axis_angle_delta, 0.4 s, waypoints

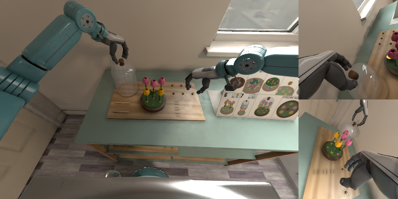R 494 -202 162, 0 0 -100, 64 77 0, 32, tips 15 23 124, 24 70 126, 7 71 125. L 623 154 235, 0 0 -100, -87 50 0, 42, tips 15 -18 124, 23 -75 126, 6 -76 125. Base. Camera 144 2 548, 59 1 -80, 2 -100 0

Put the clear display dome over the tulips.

right position: 0.0 0.0 0.0; gripper: 3.3; thumb: 0.0 0.0 0.0; index: 0.0 0.1 0.0; middle: 0.0 0.0 0.0
left position: 0.0 0.0 -0.6; gripper: 3.7; thumb: 0.0 -0.3 0.0; index: 0.0 0.6 -0.1; middle: 0.0 0.3 0.0
base: 0.0 0.0 0.0
